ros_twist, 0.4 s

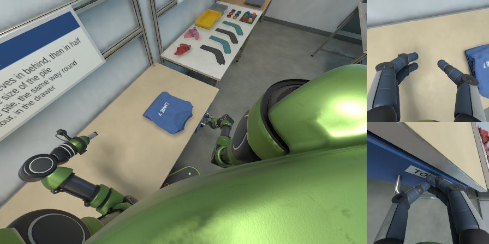R 470 -439 747, 84 3 -55, 48 -53 70, 0, tips 0 -4 145, 12 4 146, -12 5 147. L 480 317 1108, 61 8 -79, 21 -98 6, 39, tips 0 29 146, 12 -27 146, -12 -27 147. Base. Head -26 63. Camera 88 -29 1694, 41 -20 -89, -43 -90 0

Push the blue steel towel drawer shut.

right_twist: {linear: {x: 0.013, y: 0.008, z: 0.002}, angular: {x: 0.00, y: 0.00, z: 0.00}}
right_gripper: {position: 0.000}
right_thumb: {thumb_x: 0.000, thumb_y: 0.000, thumb_z: 0.000}
right_index: {index_x: 0.000, index_y: 0.000, index_z: 0.000}
right_middle: {middle_x: 0.000, middle_y: 0.000, middle_z: 0.000}
left_twist: {linear: {x: 0.000, y: 0.000, z: 0.000}, angular: {x: 0.00, y: 0.00, z: 0.00}}
left_gripper: {position: 0.039}
left_thumb: {thumb_x: 0.000, thumb_y: 0.000, thumb_z: 0.000}
left_index: {index_x: 0.000, index_y: 0.000, index_z: 0.000}
left_middle: {middle_x: 0.000, middle_y: 0.000, middle_z: 0.000}
cmd_vel: {linear: {x: 0.000, y: 0.000}, angular: {z: 0.000}}
head: {pan: 0.00, tilt: 0.00}
